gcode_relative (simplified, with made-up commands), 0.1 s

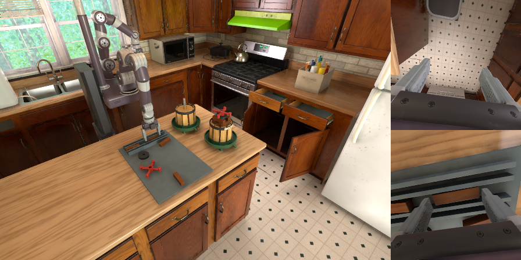R 62 -440 965, 0 0 -100, 100 1 0, 94. L 319 186 1272, 0 -1 -100, 1 100 -1, 94. Base. Camera -373 -1528 1777, 49 66 -57, 79 -61 -3

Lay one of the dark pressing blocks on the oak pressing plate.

T1 G91 G1 X0.0 Y-0.2 Z-2.3
